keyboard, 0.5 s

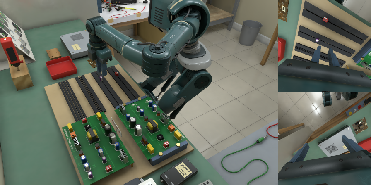R -219 448 1245, 0 100 0, 15 0 -99, 110. L -160 560 782, 0 100 -1, 66 0 -75, 25. Base. Camera 656, 0 66 75, 100 0 0

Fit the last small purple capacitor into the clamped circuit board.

L> a12 f15 w23 e9
